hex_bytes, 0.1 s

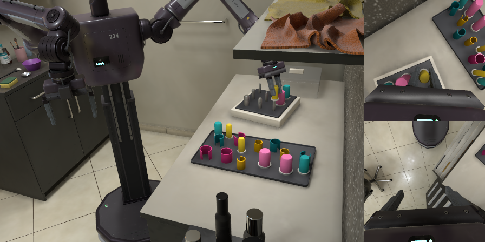R -363 452 875, 0 100 0, 97 0 25, 110. L 352 636 1313, 18 92 -35, -89 0 -46, 24. Base. Camera 780, -4 49 87, 100 9 0

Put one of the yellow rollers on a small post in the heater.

8008008008008008000007C17FD892800800800D4E800800800
